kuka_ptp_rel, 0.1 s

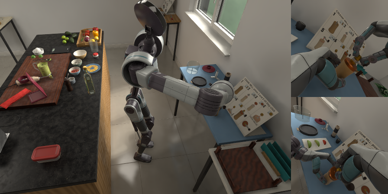R joints 111 36 -119 107 75 -31 28, 648 -2 1018, -2 0 -100, 61 80 -2, 10, tips 21 39 153, 34 69 154, 9 69 154. L joints 11 18 -24 107 16 -22 83, 646 2 912, 40 -88 -26, -91 -42 1, 44, tips 22 -24 153, 33 -88 155, 10 -89 155. Torso joints 554. Base. Camera 217 -1126 2036, -12 71 -69, 99 17 0

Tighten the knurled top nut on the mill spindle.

R: PTP_REL {A1 -2.88, A2 0.65, A3 3.83, A4 1.31, A5 -5.80, A6 -5.65, A7 8.40}
R: GRIP(0.0)
L: PTP_REL {A1 0.03, A2 0.02, A3 0.02, A4 0.09, A5 0.00, A6 -0.03, A7 0.01}
L: GRIP(30.0)
